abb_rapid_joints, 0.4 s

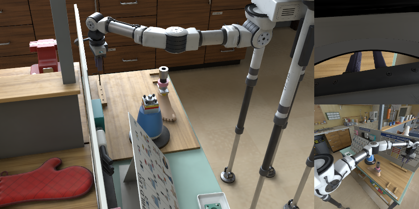R joints -9 92 91 50 -92 -90 -51, 898 -192 939, 1 -1 -100, 18 -98 1, 26. Torso joints 667. Base. Camera 988 1281 1865, -19 -76 -62, -97 23 3
MoveAbsJ [-8.6,91.9,91.2,49.6,-92.3,-89.8,-51.2], vmax, fine, tool0;
g_MoveTo 26.2;
Set_torso [667.4];
Set_base [0.0,0.0,0.0];

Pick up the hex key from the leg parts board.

MoveAbsJ [-8.6,91.4,91.6,49.5,-92.2,-89.1,-51.2], vmax, fine, tool0;
Set_torso [666.0];
